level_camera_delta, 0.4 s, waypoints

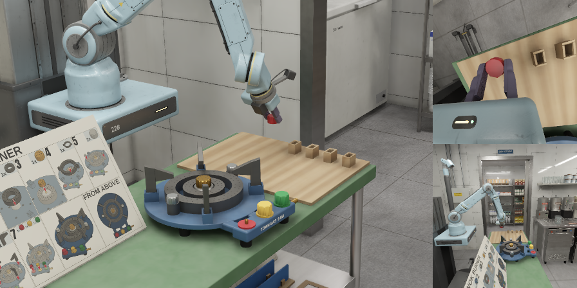R 136 656 1835, 37 85 37, 69 1 -72, 30. Base. Camera 746, -1 37 93, 100 4 0

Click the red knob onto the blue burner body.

R482446417496541518470 B500500500
